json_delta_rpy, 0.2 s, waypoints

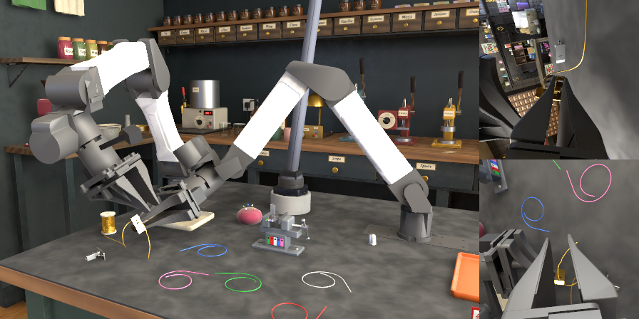R 416 -101 970, -25 46 -85, 96 -3 -29, 22. L 364 -178 901, 92 -19 -34, -27 34 -90, 10. Camera 975 381 1179, -87 -47 -18, -47 88 0

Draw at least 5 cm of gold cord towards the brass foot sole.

{"right": {"position": {"x": 20.7, "y": -7.0, "z": 7.3}, "rotation": {"roll": 0.5, "pitch": -2.4, "yaw": -0.7}}, "left": {"position": {"x": -3.9, "y": -1.8, "z": 7.6}, "rotation": {"roll": 4.7, "pitch": 10.7, "yaw": -2.4}, "grip": 0.01}}
